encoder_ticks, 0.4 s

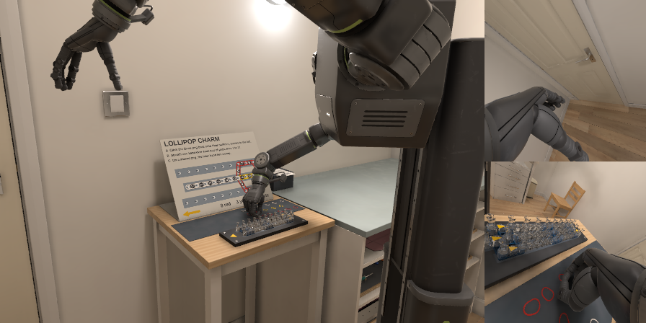R joints -29 53 2 82 101 -57 -94, 267 -420 2, -6 3 -100, 47 88 0, 0, tips 14 35 91, 16 43 92, 5 37 55, -8 34 49, -18 34 44. L joints 123 28 -112 98 83 -67 72, 569 70 461, 0 0 -100, -100 0 0, 81, tips 13 10 103, 18 -89 104, 3 -89 105, -11 -90 102, -24 -88 86. Torso joints 859. Base. Camera 238 682 466, 7 -97 -23, -100 -8 1
1723,2648,2074,2984,3199,1395,984,0,14,35,91,16,43,92,5,37,55,-8,34,49,-18,34,44,3453,2365,773,3166,2993,1285,2872,81,13,10,103,18,-89,104,3,-89,105,-11,-90,102,-24,-88,86,859,0,0,2048

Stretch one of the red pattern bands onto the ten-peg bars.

1711,2658,2079,3021,3191,1405,1019,0,15,41,88,17,37,89,5,37,54,-9,35,48,-18,34,44,3453,2365,773,3166,2993,1285,2872,81,13,10,103,18,-89,104,3,-89,105,-11,-90,102,-24,-88,86,859,0,0,2048
